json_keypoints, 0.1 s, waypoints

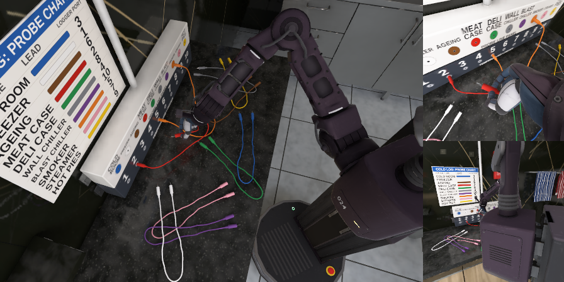R 445 -429 174, 51 27 -81, -9 -93 -36, 1, tips 15 29 90, 16 48 92, 6 38 53, -8 36 47, -18 35 43. Base. Camera 508 19 903, -17 -47 -87, -92 40 -3
{"arm": {"points": [383.8, -461.3, 272.3, 446.2, -419.1, 178.3, 444.3, -438.5, 170.7], "thumb": [15.2, 29.3, 89.8], "index": [15.7, 47.5, 91.6], "middle": [5.6, 38.1, 53.0], "ring": [-8.5, 35.7, 47.4], "little": [-18.0, 34.7, 42.9]}, "base": [0.0, 0.0, 0.000]}

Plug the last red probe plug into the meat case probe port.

{"arm": {"points": [382.0, -467.5, 274.1, 446.9, -427.8, 180.7, 443.2, -445.8, 172.7], "thumb": [17.8, 43.4, 82.7], "index": [18.3, 34.5, 83.4], "middle": [5.6, 38.2, 53.0], "ring": [-8.1, 34.5, 47.7], "little": [-17.7, 34.7, 42.8]}, "base": [0.6, 0.4, -0.001]}
